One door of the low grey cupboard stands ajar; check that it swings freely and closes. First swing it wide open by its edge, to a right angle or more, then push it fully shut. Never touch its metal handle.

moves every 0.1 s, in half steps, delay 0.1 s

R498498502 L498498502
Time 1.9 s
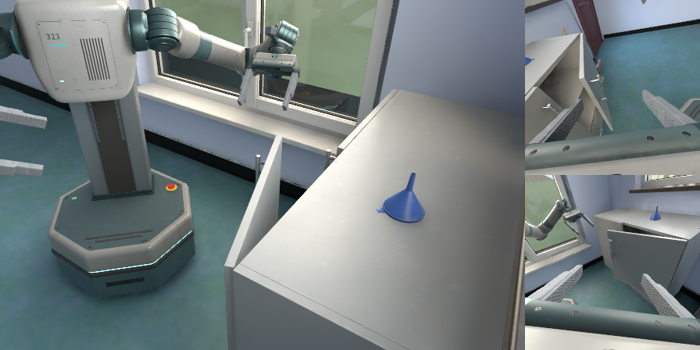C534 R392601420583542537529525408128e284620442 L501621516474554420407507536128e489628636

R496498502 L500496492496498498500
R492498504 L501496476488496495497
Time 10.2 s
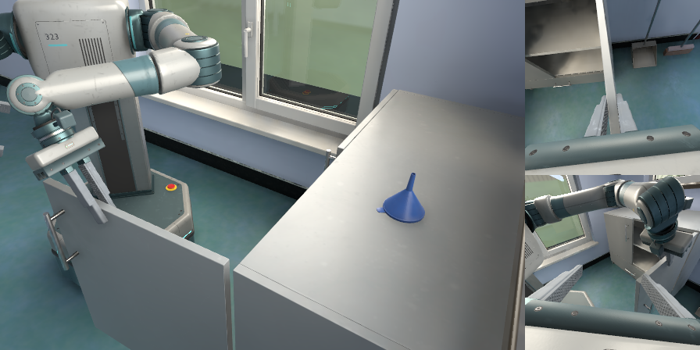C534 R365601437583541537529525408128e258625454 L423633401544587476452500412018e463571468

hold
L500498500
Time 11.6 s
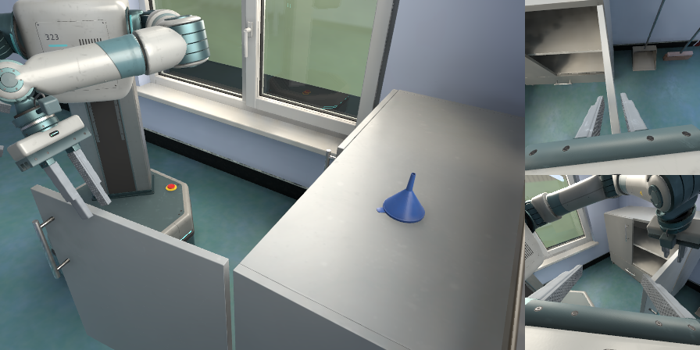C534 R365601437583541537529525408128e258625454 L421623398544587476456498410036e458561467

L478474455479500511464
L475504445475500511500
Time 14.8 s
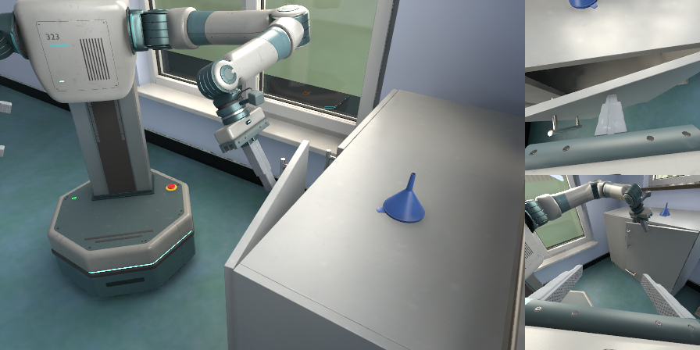C534 R366601437583542537529525408128e258625454 L511633429545585472447500415000e519567524

L547496480498502498500
L539498482
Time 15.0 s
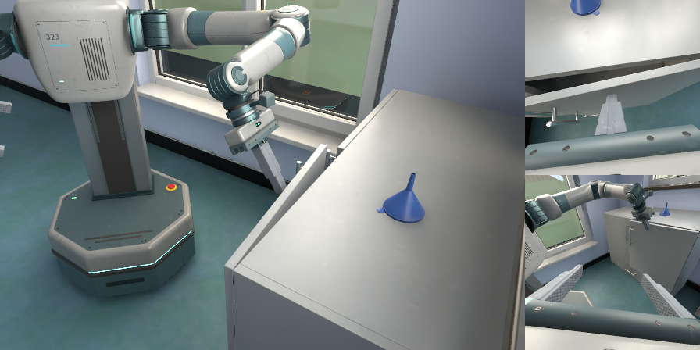C534 R366601437583542537529525408128e258625454 L514633428546584472447500415000e519567524

L531498484
L525496487
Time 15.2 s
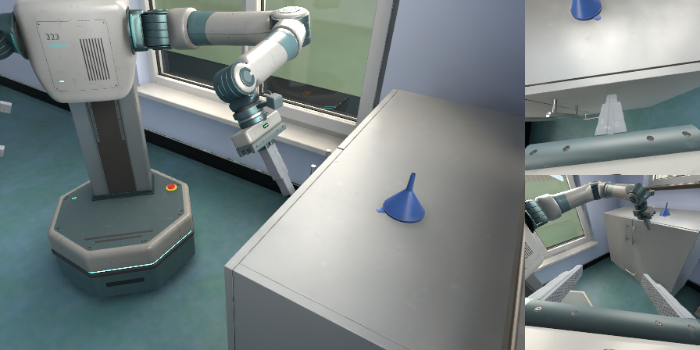C534 R366601437583542537529525408128e258625454 L518634426546584471447500415000e519568524

L520496491
hold
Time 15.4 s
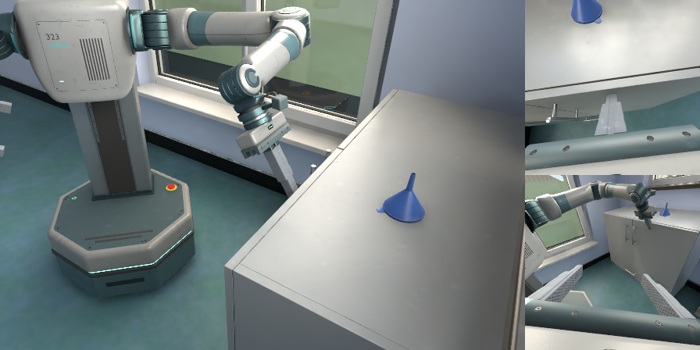C534 R366601437583542537529525408128e258625454 L520633425546584471447500415000e519568524

hold
L504498498500500498500
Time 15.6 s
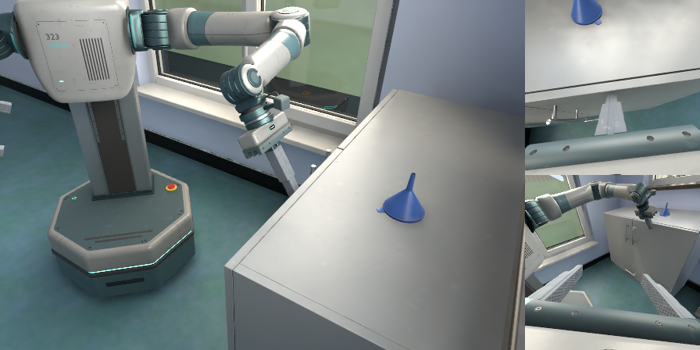C534 R365601437583542537529525408128e258625454 L520633425545584471447500415000e519568524

hold
hold
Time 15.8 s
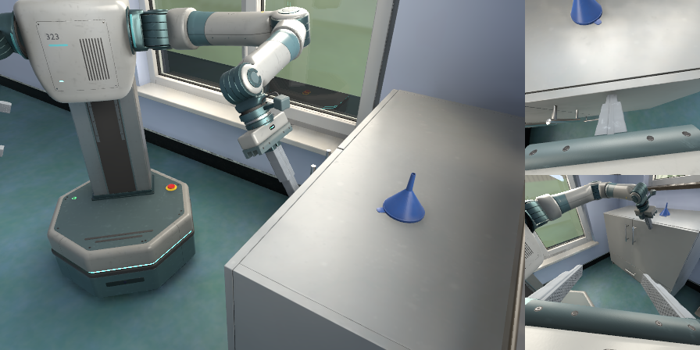C534 R365601437583542537529525408128e258625454 L520633425546584471447500415000e519568524

L485486511e498486500
L463470524
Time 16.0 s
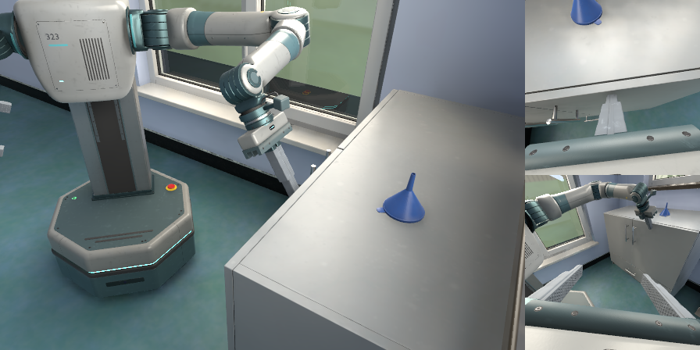C534 R365601437583542537529525408128e258625454 L520633425546584471447500415000e519568524

L440444537
L428424546500500500540
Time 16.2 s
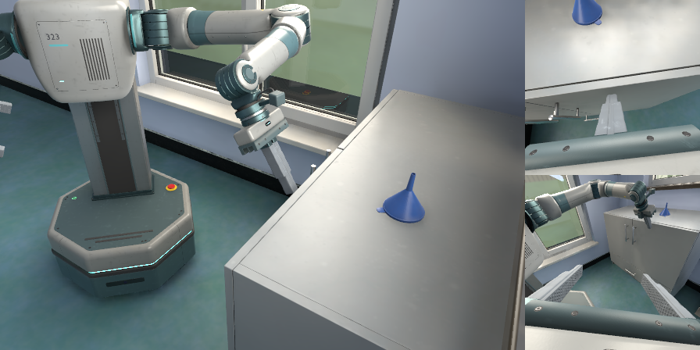C534 R366601437583542537529525408128e258625454 L516629428546584471447500415000e519565525

L430408546500500500540
L436402541500500500540
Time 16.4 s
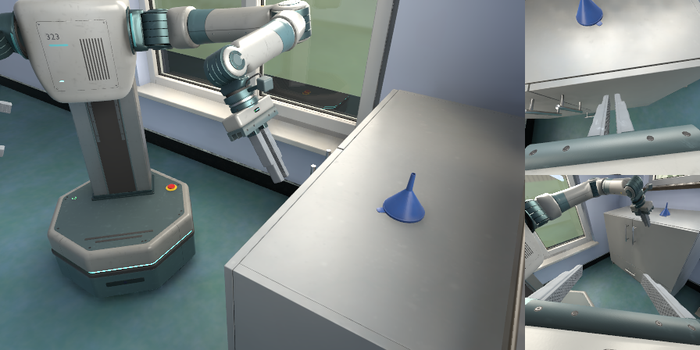C534 R366601437583542537529525408128e258625454 L511624431546584471446500416027e519564526

L450412533500500500540
L461428524502500500540
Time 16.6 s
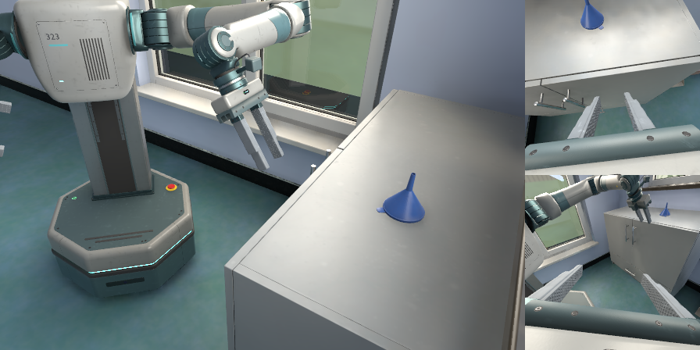C534 R365601437583542537529525408128e258625454 L506616434546584470446499416065e519560527

L477456515502500500540e492474494
L488478509502500500537
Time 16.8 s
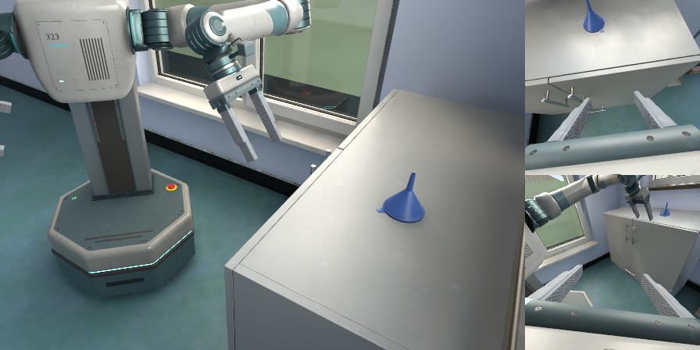C534 R365601437583542537529525408128e258625454 L503610436546584470446500416105e519558527

hold
hold
